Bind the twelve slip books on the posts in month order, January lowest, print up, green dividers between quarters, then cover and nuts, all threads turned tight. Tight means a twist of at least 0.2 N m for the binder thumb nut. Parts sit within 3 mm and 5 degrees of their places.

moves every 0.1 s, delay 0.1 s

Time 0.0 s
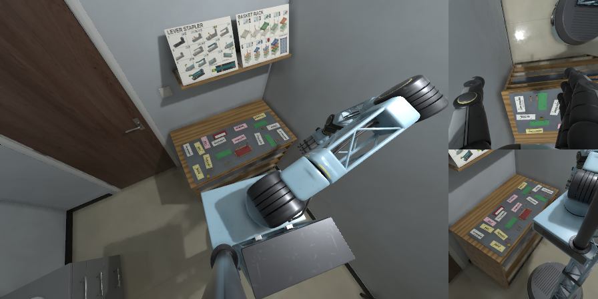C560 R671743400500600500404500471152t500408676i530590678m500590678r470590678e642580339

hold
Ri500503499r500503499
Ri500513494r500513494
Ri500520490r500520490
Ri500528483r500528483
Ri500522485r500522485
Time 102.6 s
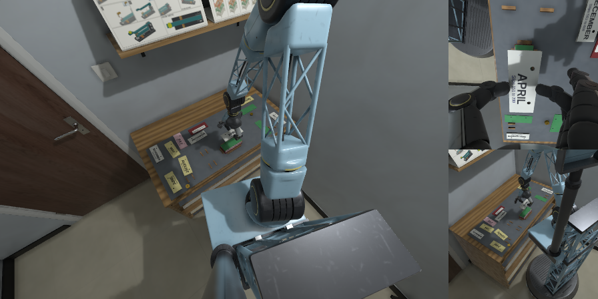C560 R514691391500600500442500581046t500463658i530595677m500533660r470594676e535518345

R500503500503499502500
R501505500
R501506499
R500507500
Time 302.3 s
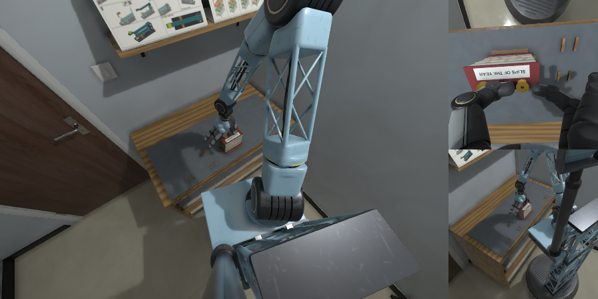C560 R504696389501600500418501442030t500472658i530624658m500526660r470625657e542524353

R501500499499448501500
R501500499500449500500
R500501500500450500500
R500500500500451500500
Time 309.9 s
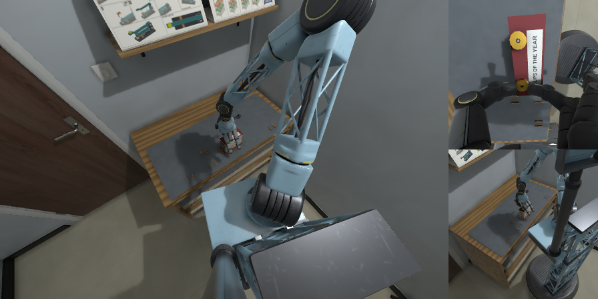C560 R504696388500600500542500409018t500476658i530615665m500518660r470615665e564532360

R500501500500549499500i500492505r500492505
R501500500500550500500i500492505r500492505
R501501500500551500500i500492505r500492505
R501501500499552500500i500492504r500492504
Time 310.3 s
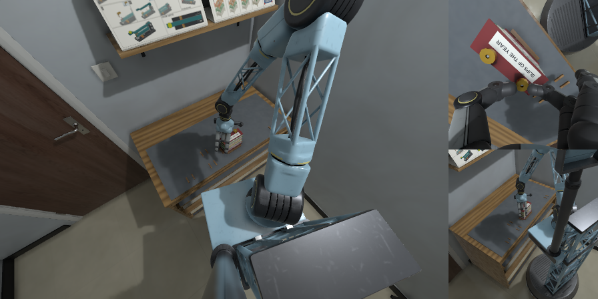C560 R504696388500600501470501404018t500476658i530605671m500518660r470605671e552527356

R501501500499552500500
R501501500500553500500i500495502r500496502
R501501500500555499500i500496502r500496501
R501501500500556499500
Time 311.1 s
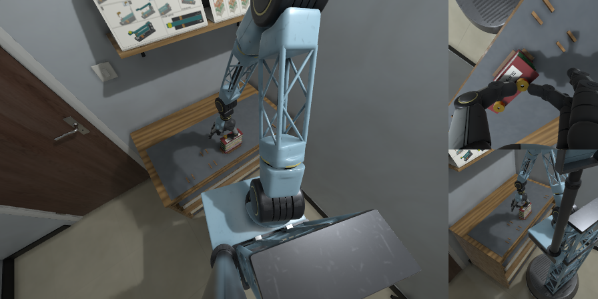C560 R504696389500600500411500545018t500477658i530594677m500518660r470594676e528521348

R500501499500558499500
R500500499500558500500
R500500500500558500500t500504497m500493497
R500501500500549500500t500502499m500497499
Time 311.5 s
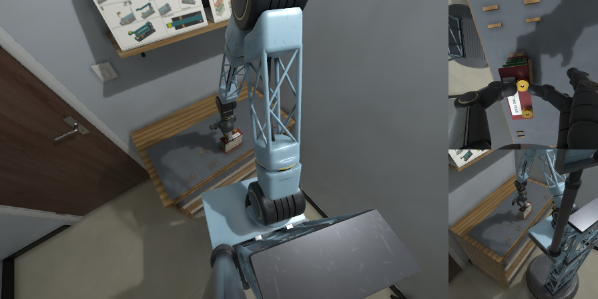C560 R504696389500600500467500594018t500477658i530594677m500518660r470594676e521521346

R500501500500537499500t500500499m500501500
R500500500500521499500t500499500
R500500500500508500500
Rt500498500m500502500
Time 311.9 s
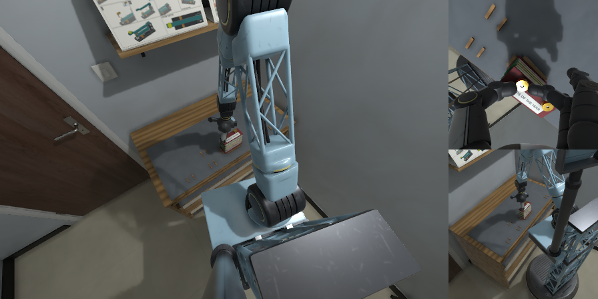C560 R504696389500600500523500597019t500476658i530594677m500518660r470594676e514521344

Rt500497500i500506497m500504500r500506498
R499500500500493500500t500495500i500517491m500506500r500518491
R499500500500483500500t500497500i500517491r500518490
R500500500500467500500i500516490r500516490
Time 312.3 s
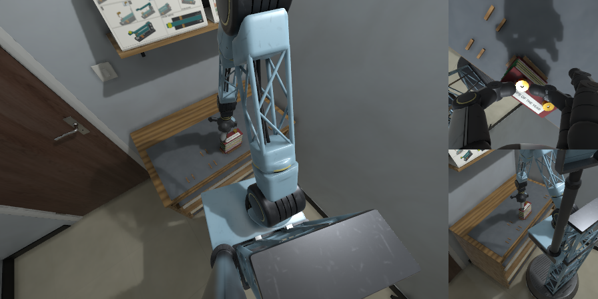C560 R504696389500600500521500598025t500474658i530601674m500522660r470601673e515521344

R500500500500451500500i500514490r500514489
R499500500500443500500i500512491r500511491
R499500500500441500500i500508493r500508494
R499500499500441500500i500504496
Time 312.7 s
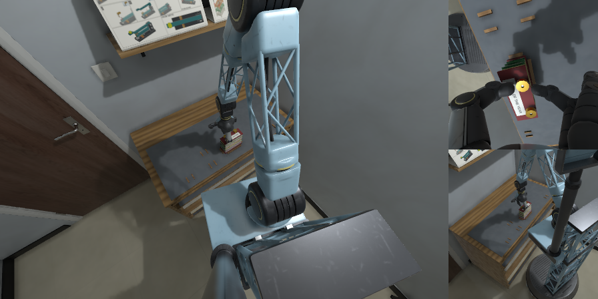C560 R504696389500600500457500590030t500472658i530620661m500525660r470620660e521521346

R500500499499441501500r500502499
R500500499499441501500
R500500499500442500500i500501499
R500500498500442500500
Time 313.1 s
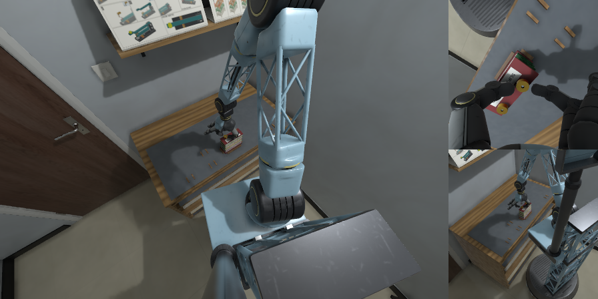C560 R504696389500600500403500524030t500472658i530624657m500525660r470624657e532522350

R500500499500443500500
R501501500500445501500
R500501499499446501500
R500500499499447500500
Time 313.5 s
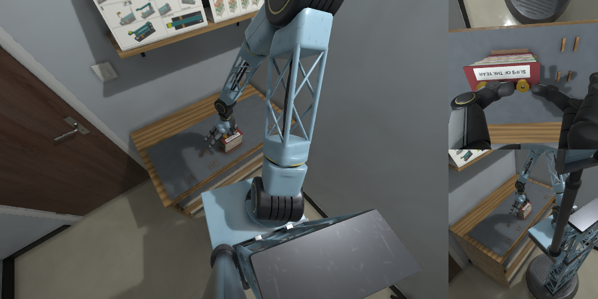C560 R503696388500600500418500442030t500472658i530625657m500525660r470624658e542524353

R501500500500448500500
R500500499500449501500
R500500499500450501500
R501500500500451500500
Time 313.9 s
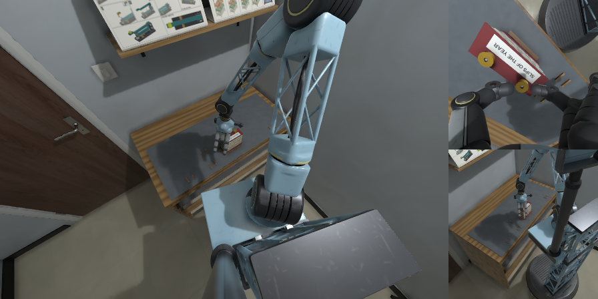C560 R504696388500600500484500401030t500472658i530625657m500525660r470624658e555528357

R501500500500452500500
R500500500500453501500
R500500500500456501500t500503500m500498500
R500500500500465500500t500505500m500495500
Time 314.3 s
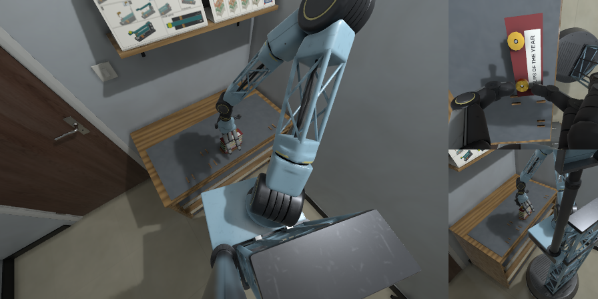C560 R504696388500600500553500415030t500472658i530625657m500525660r470624658e565533360

R500500500500476500500t500505500e514509505
R500501500500488500500t500504500m500495500
Rt500503500m500495500
Rt500499500m500495500
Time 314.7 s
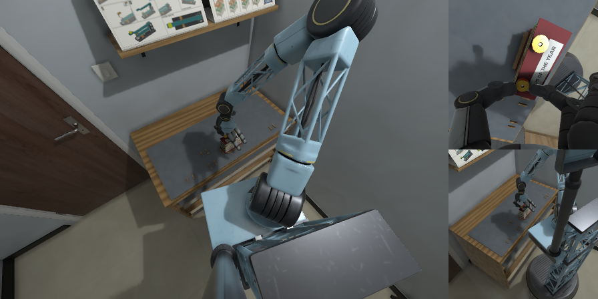C560 R504696388500600500581500442019t500477658i530625657m500520660r470624658e571537363

Rt500499499i500499501m500499499
R500500500500504500500t500501499i500495504m500497498r500498502
R500500500500514500500t500501499i500493506r500495504
R500500499500526500500t500503499i500493506m500496498r500494505
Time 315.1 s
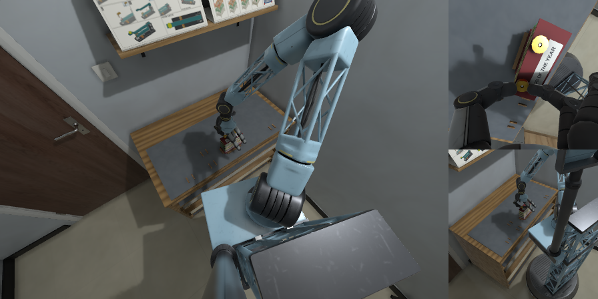C560 R504696388500600500578500438017t500477657i530622659m500517659r470623659e570536362

R500500499500537500500i500493505m500496499r500495504
R500500500500544500500t500504499i500492506m500495499r500494505
R500500500500547499500i500492505m500495498r500493505
R500500500500548499500t500505498i500492505m500493497r500493505
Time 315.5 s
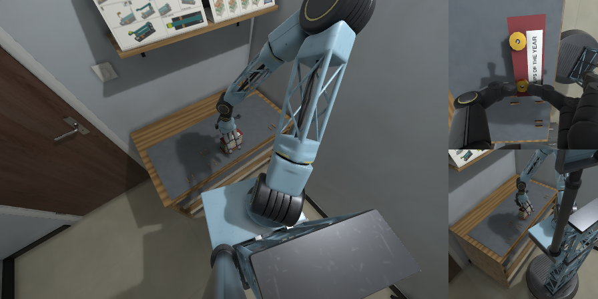C560 R504696388500600500541500409017t500477658i530614665m500517659r470617664e564532360

R500500500500548500500t500506498i500492505
R500500500500549500500i500492505r500494504
R500500500500550500500i500492504r500493504
R500501500500552499500i500491504m500492497
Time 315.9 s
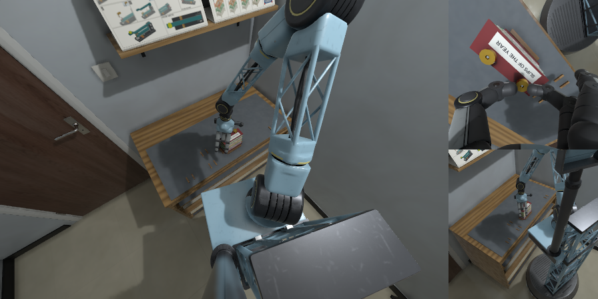C560 R503696388500600500470500404017t500477658i530605671m500517660r470610669e553527357

R501501500500553499500i500493504r500495503
R501501500500553500500r500495503
R501500500500554500500
R501501500500556500500
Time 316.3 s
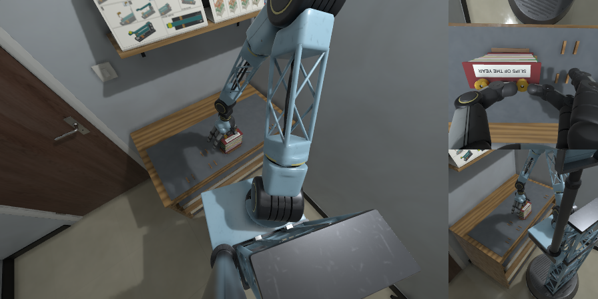C560 R504696389500600500412500453016t500478658i530596676m500517660r470602673e541524353

R501501500500558500500
R501501500500558500500
R501501500499558499500
R501501500499558499500
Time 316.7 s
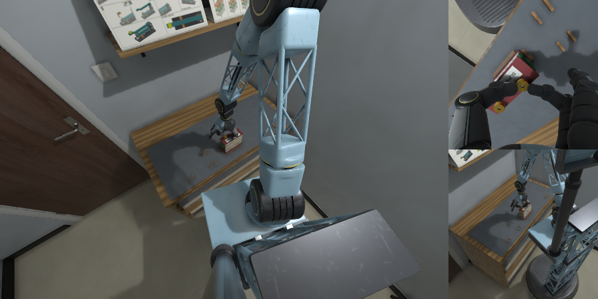C560 R504696389500600500411500545016t500478658i530595676m500518660r470600675e528522349

R501501500500558500500
R501501500501558500500
R501501500500558499500i500499500m500493497
R501501500500549499500t500502499m500497499
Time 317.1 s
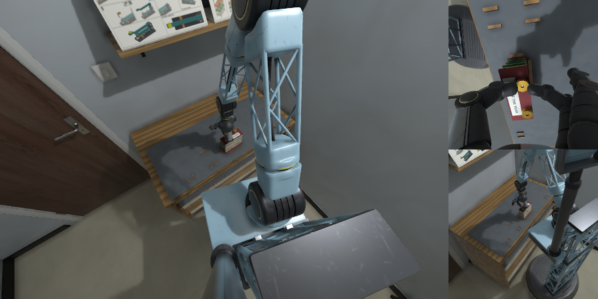C560 R504696389500600500467500594016t500478658i530595676m500517660r470600675e521521346

R501501500500536500500t500499500i500501500m500500501
R501501500500521500500i500501500m500501500
R501501501500508500500t500499500
Rt500499500m500502500
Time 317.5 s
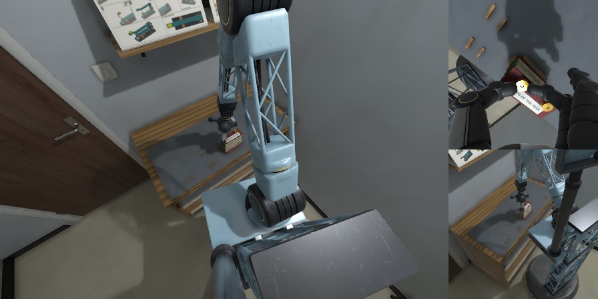C560 R504696389500600500523500597017t500477658i530596676m500518660r470600675e514521344

R500500500t500498500m500503500
R500500500500493500500t500494500i500505497m500507500r500505497e505500502
R499500500500483500500t500493500i500516491r500514491
R499500500500467500500t500497500i500517490r500519487
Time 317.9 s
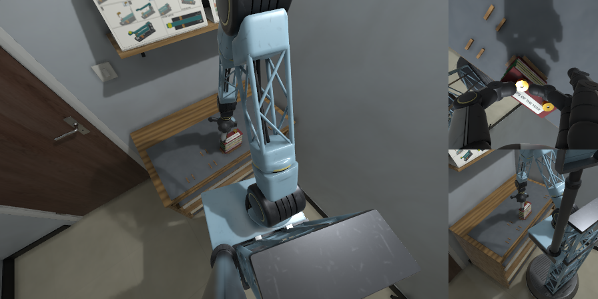C560 R504696389500600500520500598023t500475658i530596676m500521660r470600674e515521344

R499500500500452500500i500518489r500517488
R500500499500443500500i500514489r500512491
R500500499500441500500t500501500i500511491r500507494
R499500499499441500500i500507494
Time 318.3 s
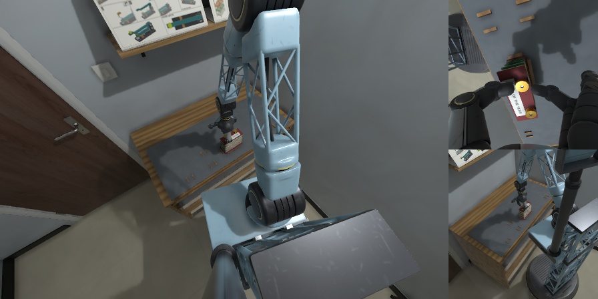C560 R504696389500600500457500590030t500471658i530617663m500525660r470621661e522521347

R499500499499441500500
R500500500500441501500r500504496
R500500499500441501500
R500500499500442500500
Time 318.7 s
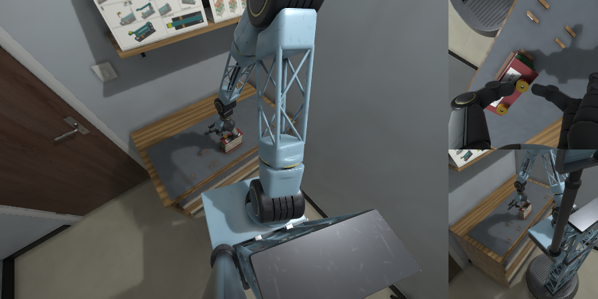C560 R504696389500600500403500524030t500472658i530624657m500525660r470621660e532522350

R500500499500444500500
R500500499499445500500
R501500499499446500500
R501500499500447501500
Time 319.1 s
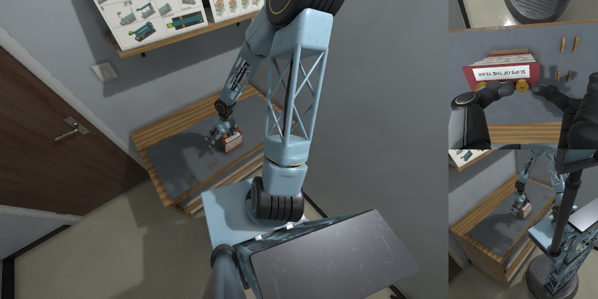C560 R504696388501600500418501442030t500472658i530624657m500525660r470622660e543524354

R500500499500448501500
R501500499500449500500
R500500500500450500500
R500501500500451501500
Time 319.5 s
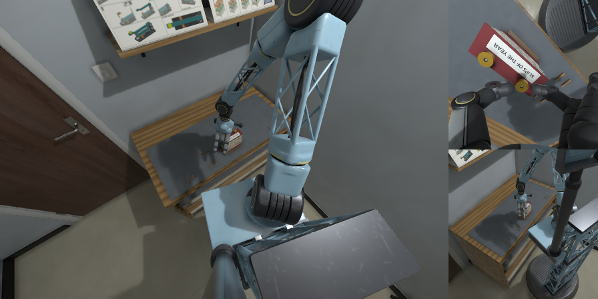C560 R504696388501600500483500401030t500472658i530624657m500525660r470622660e555528357

R501500500500452501500
R501500500500452500500
R500500500500456500500t500503500m500497500r500503497
R500501500500465500500t500506500m500495500e521513507
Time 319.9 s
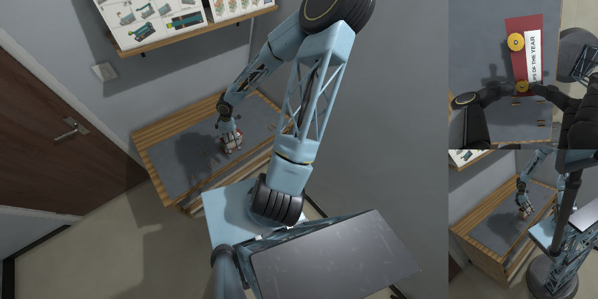C560 R504696388500600500553500415030t500472658i530624657m500525660r470622660e566533361

R500500500500476500500t500505500m500495500
R500500499500488500500t500504500m500495500
Rt500498500m500495500
Rt500499499m500499499
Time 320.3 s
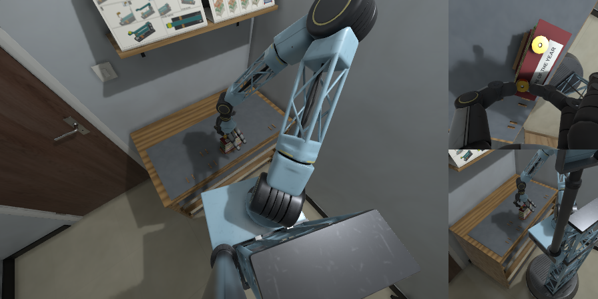C560 R504696388501600500581500442020t500476658i530624657m500520660r470621660e572537363

Rt500501498i500497502m500498498r500502498
Rt500504499i500494505m500496498r500500499
Rt500504499i500493506m500495498r500499500
Rt500504499m500494498r500499500
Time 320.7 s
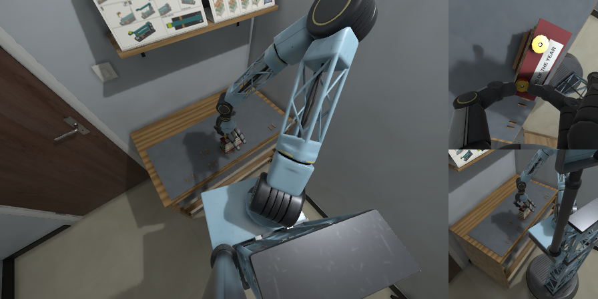C560 R504696388501600500581500442018t500476657i530621659m500518659r470619662e572537363

Rt500505498i500494504m500493497
R500500500500502500500i500495503m500492497r500503498
R500500500500509500500t500506497i500496503m500491496
R500500500500519500500t500507497i500497502m500490496r500504497
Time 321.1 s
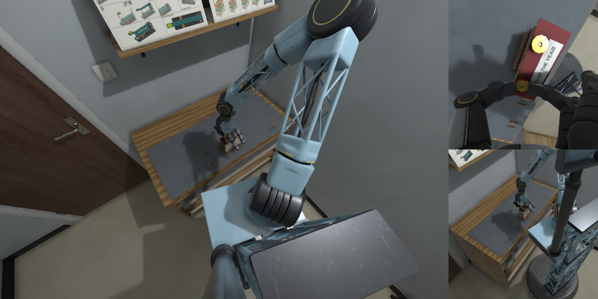C560 R504696388500600500580500441018t500476658i530614665m500518660r470613667e572537363

R500500500500532500500
R500500500500542500500t500508497i500497502m500489495r500499500
R500501500500546500500t500509496i500497502m500488494
R500501500500547500500
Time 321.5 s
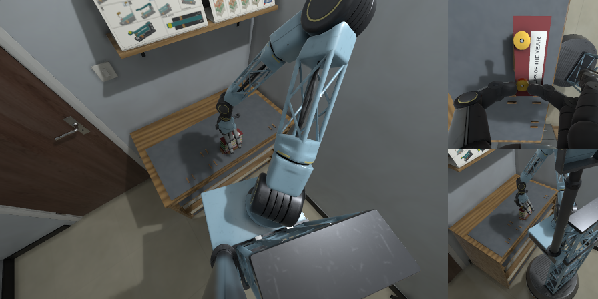C560 R504696388500600500548500412018t500476658i530611667m500518660r470616664e565533361

R500501500500548500500i500497502m500486493r500502498
R500501500499550499500
R501501500499551499500t500510495i500497502m500485492r500504497
R501501500500551500500
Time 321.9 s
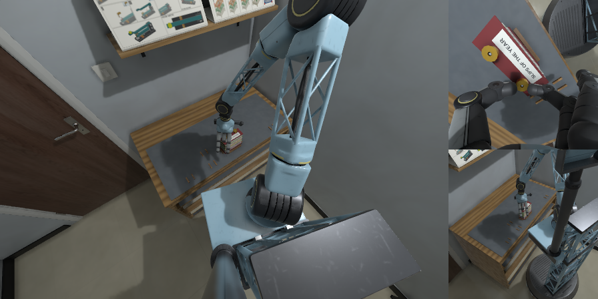C560 R503696388500600500478500402018t500477658i530608670m500518660r470609669e554528357

R501501500500552500500t500511494i500497502m500483491r500504497
R500500501500554500500t500512494i500497502m500483491r500503498
R500500501500555499500i500496502m500482490
R500501501500555499500
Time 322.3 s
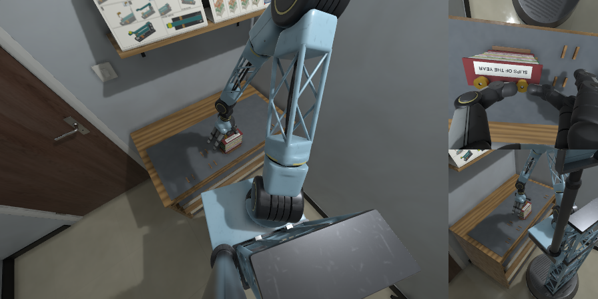C560 R504696388500600500416500446016t500478658i530605672m500517660r470609669e544524354

R500501501500555500500t500512493i500497501m500480489r500500499
R501501501500555500500t500513493i500497501r500499501
R501501501500555500500i500497501m500479488
R501501501500555500500
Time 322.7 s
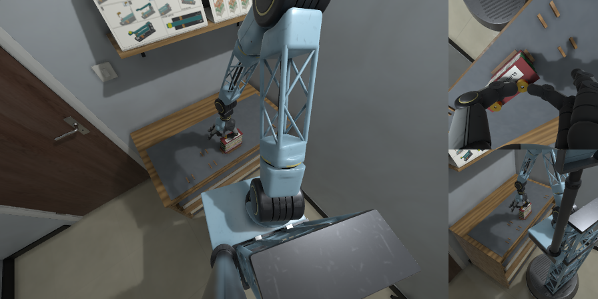C560 R503696389500600500406500534016t500478658i530600674m500517660r470608670e530522349

R501501500500551500500t500514492i500498502m500478487r500501499
R501501500500538499500
R501501500500523499500i500497502m500476486
R501501500500511500500r500502499
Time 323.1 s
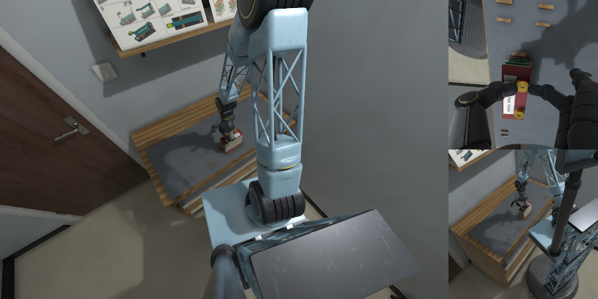C560 R504696389500600500442500581018t500477658i530598675m500518661r470606671e524521347

hold
hold
R500502500500507500500
R501502500500515500500
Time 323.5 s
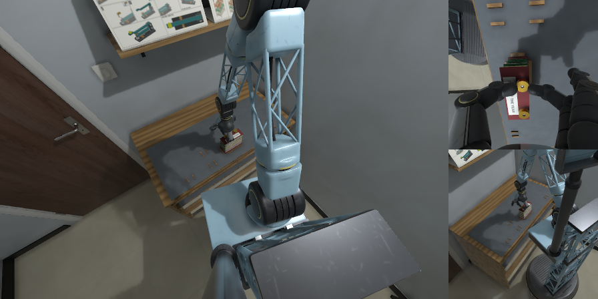C560 R504696389500600500450500587017t500477659i530596676m500518661r470607671e523521347

R500501500500517500500
R500501499500516500500
R500501499500516500500
R501501499500516500500
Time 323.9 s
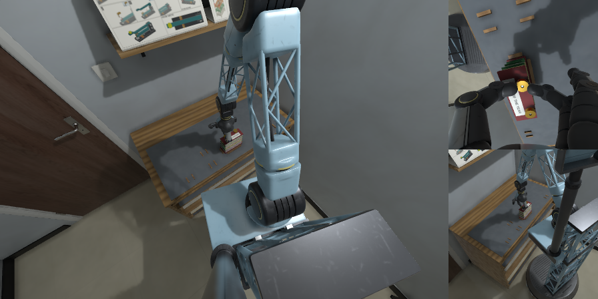C560 R504696389500600500470500596017t500478658i530596676m500517660r470608670e520521346

R501501499500511500500
hold
hold
hold
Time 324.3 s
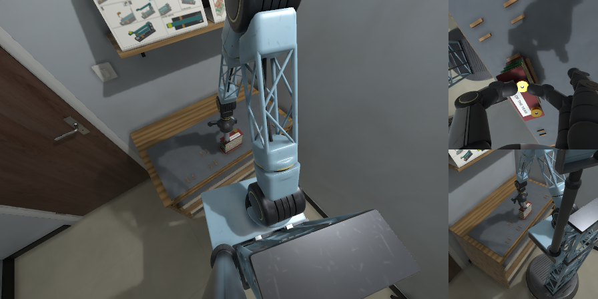C560 R504696389500600501486499599016t500478658i530596676m500517660r470608670e519521345

hold
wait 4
R501501499499508500500
R501501499500516500500
R501501499500518500500
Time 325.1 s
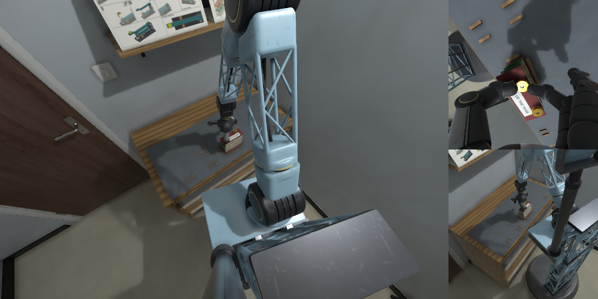C560 R504696389500600500492500600016t500478659i530596676m500517660r470608670e518521345

R500501499500516500500
R501502500500517500500
R501502499500517500500
R500502499500512500500
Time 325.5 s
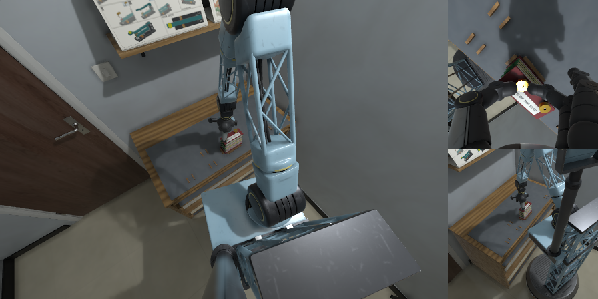C560 R504696389500600500517500599017t500477659i530596676m500518661r470608670e516521344

hold
hold
Rt500512494i500499500m500482490
Rt500504498m500493497
R500501499t500499500i500501500m500500501
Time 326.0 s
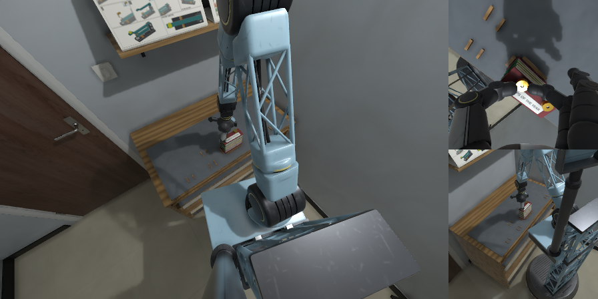C560 R504696389500600500523500597017t500477659i530595676m500518661r470608670e514521344

Ri500501500m500501500
Rt500499500
Rt500498500m500502500
R500501500t500496500m500504500
Rt500494500i500509495m500509500r500505496
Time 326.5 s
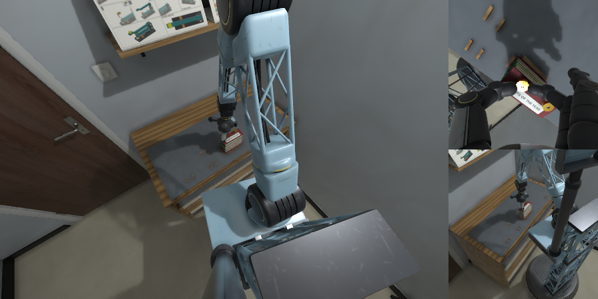C560 R504696389500600500524500597020t500476659i530596676m500519660r470608670e514521344

Ri500517490m500509500r500508494
Rt500497499i500517490m500505499r500509493
Rt500499499i500516489r500511491
Ri500513490r500509492
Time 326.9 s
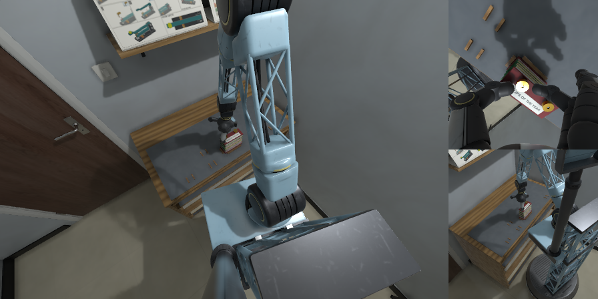C560 R504696389500600500524500597033t500471658i530610668m500527660r470614665e514521344

Ri500510492r500507494
hold
Ri500503497
Rt500501500r500501499
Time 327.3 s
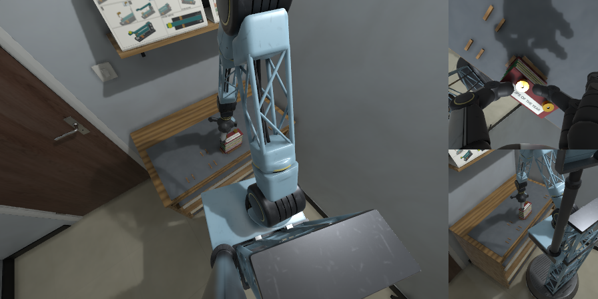C560 R504696389500600500524500597033t500471657i530623658m500527660r470624657e514521344

hold
hold
R500494500
R500487500
R501482500500498500500
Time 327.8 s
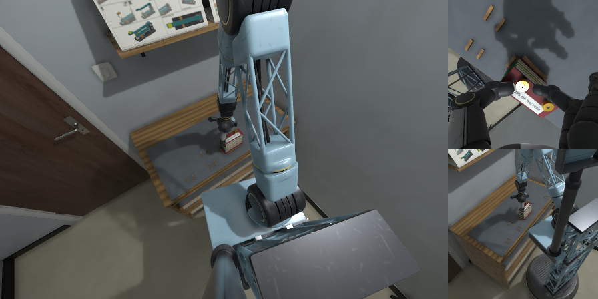C560 R504696389500600500524500597032t500471657i530624657m500527660r470625657e515521343

R503482502500494500500
R508489506500485500500
R512496510499474500500
R518500514499463500500
